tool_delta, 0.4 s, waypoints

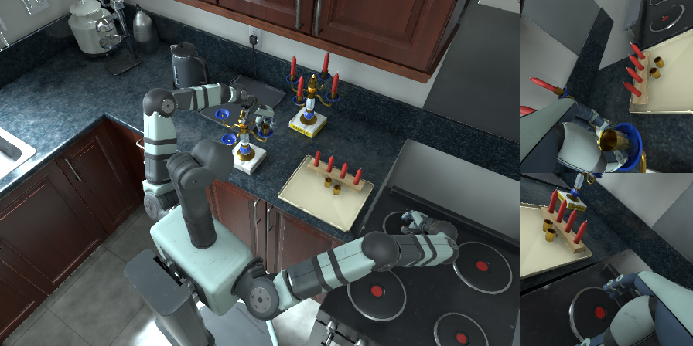R 464 1061 599, -25 97 7, 29 0 96, 74, tips 12 -4 104, 20 83 105, 5 83 105, -8 34 55. L 9 969 983, 0 100 0, -96 0 -29, 14, tips 12 -21 104, 14 -56 106, 5 -37 58, -8 -35 53. Base. Camera 1212, -1 78 62, 100 1 0

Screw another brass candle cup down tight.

R501500500500500500501t500499500i500499500m500500500r500500500 L500500500500501500486t493485499i506514497m500500499r500500500 B500500500
